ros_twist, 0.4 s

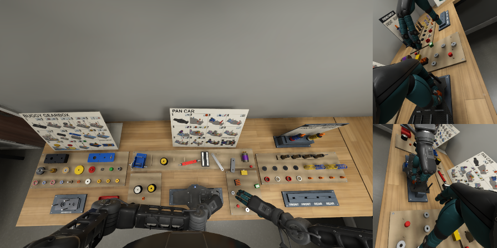R 82 -313 109, 1 1 -100, 57 82 1, 96, tips 15 -12 123, 21 106 124, 4 106 125, -13 107 122. L 79 -144 44, 1 -1 -100, -42 91 -1, 2, tips 15 -34 124, 16 -59 126, 7 -44 63, -10 -42 56. Base. Head 0 69. Camera 216 0 887, 36 0 -93, 0 -100 0

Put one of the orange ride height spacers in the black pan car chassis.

right_twist: {linear: {x: 0.000, y: 0.000, z: 0.000}, angular: {x: 0.00, y: 0.00, z: 0.00}}
right_gripper: {position: 0.096}
right_thumb: {thumb_x: 0.000, thumb_y: 0.000, thumb_z: 0.000}
right_index: {index_x: 0.000, index_y: 0.000, index_z: 0.000}
right_middle: {middle_x: 0.000, middle_y: 0.000, middle_z: 0.000}
right_ring: {ring_x: 0.000, ring_y: 0.000, ring_z: 0.000}
left_twist: {linear: {x: 0.000, y: 0.000, z: -0.002}, angular: {x: 0.00, y: 0.00, z: 0.00}}
left_gripper: {position: 0.004}
left_thumb: {thumb_x: -0.002, thumb_y: 0.030, thumb_z: 0.007}
left_index: {index_x: -0.004, index_y: -0.031, index_z: 0.008}
left_middle: {middle_x: 0.000, middle_y: 0.002, middle_z: 0.000}
left_ring: {ring_x: 0.000, ring_y: 0.000, ring_z: 0.000}
cmd_vel: {linear: {x: 0.000, y: 0.000}, angular: {z: 0.000}}
head: {pan: 0.00, tilt: 0.00}
